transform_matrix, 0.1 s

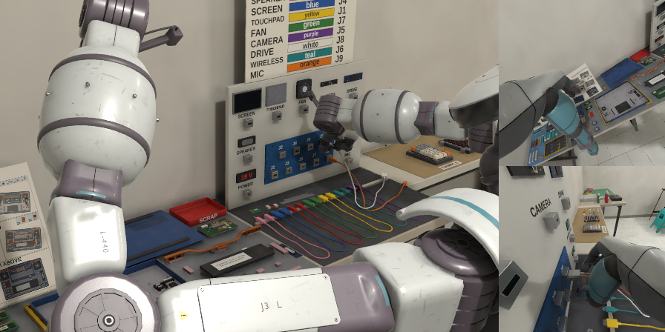R 1019 -512 120, 56 -8 -82, -19 -98 -3, 0, tips 24 44 132, 27 74 134, 9 53 88. L 609 460 482, 0 0 -100, -100 0 0, 119, tips 21 14 152, 30 -130 154, 6 -130 154. Base. Camera -396 959 887, 72 -59 -38, -63 -78 1
right matrix: 0.803 -0.193 0.565 1.019 -0.177 -0.981 -0.084 -0.512 0.570 -0.033 -0.821 0.120; gripper: 0.000; thumb: 0.024 0.044 0.132; index: 0.027 0.074 0.134; middle: 0.009 0.053 0.088
left matrix: 0.000 -1.000 0.000 0.609 -1.000 0.000 0.000 0.460 0.000 0.000 -1.000 0.482; gripper: 0.119; thumb: 0.021 0.014 0.152; index: 0.030 -0.130 0.154; middle: 0.006 -0.130 0.154
base: 0.000 0.000 0.000

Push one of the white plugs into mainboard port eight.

right matrix: 0.805 -0.191 0.562 1.009 -0.175 -0.981 -0.084 -0.513 0.568 -0.030 -0.823 0.124; gripper: 0.007; thumb: 0.024 0.040 0.133; index: 0.026 0.076 0.135; middle: 0.009 0.055 0.093
left matrix: 0.000 -1.000 0.000 0.609 -1.000 0.000 0.000 0.461 0.000 0.000 -1.000 0.482
